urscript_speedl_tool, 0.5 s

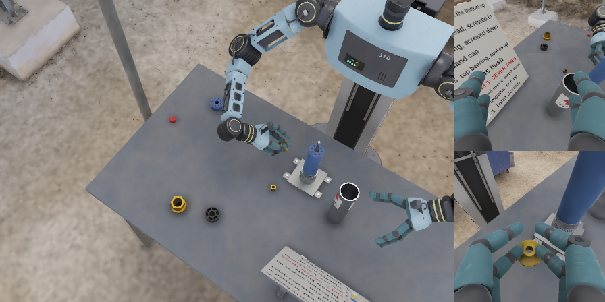R 161 1357 720, 86 51 3, 4 0 -100, 14, tips 19 -15 131, 19 15 131, -19 16 132, -19 -16 132. L 386 1175 379, -87 50 2, 2 0 100, 112, tips 19 66 131, 19 -66 131, -19 -66 131, -19 66 131. Base. Camera 1477, -3 89 45, 100 3 0

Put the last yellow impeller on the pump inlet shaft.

speedl(in_tool([0.206, 0.051, -0.083, -0.48, -0.01, 0.26]), a=5) # right
rq_move(224) # right
set_thumb([0.000, 0.000, 0.000]) # right
set_index([0.000, 0.000, 0.000]) # right
set_middle([0.000, -0.003, -0.002]) # right
set_ring([0.000, 0.002, 0.000]) # right
speedl(in_tool([0.000, 0.000, 0.000, 0.00, 0.00, 0.00]), a=5) # left
rq_move(0) # left
set_thumb([0.000, 0.000, 0.000]) # left
set_index([0.000, 0.000, 0.000]) # left
set_middle([0.000, 0.000, 0.000]) # left
set_ring([0.000, 0.000, 0.000]) # left
set_base([0.000, 0.000, 0.000])
